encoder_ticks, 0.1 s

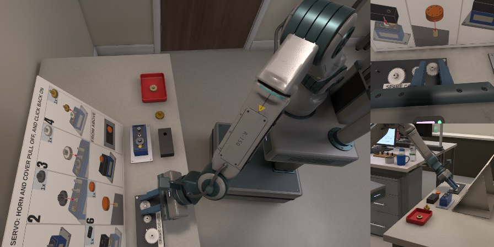R joints -37 41 14 103 -104 33 -56, 568 418 34, 72 17 -67, 24 -97 1, 24. Torso joints 424. Camera 512 528 688, -5 -50 -87, -99 -5 9
1629,2514,2211,3220,862,2418,1406,24,424

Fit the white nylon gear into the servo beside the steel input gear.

1629,2514,2211,3219,863,2418,1405,0,424
